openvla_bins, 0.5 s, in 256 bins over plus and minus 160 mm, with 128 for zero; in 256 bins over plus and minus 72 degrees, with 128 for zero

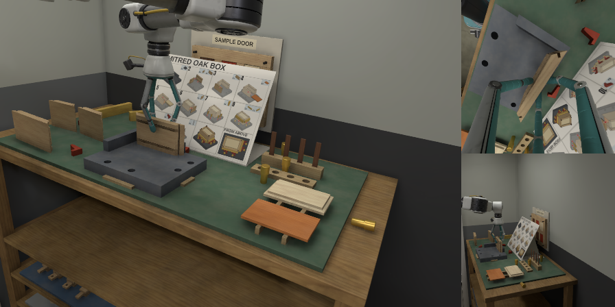R -210 -78 1033, -8 92 38, 49 -29 82, 28, tips 0 -19 201, 18 12 200, -18 12 200. Base. Camera 456, 8 -92 -39

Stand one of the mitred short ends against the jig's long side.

124 81 112 129 118 124 69 128 119 127 134 132 128 122 131 128 128 128 128
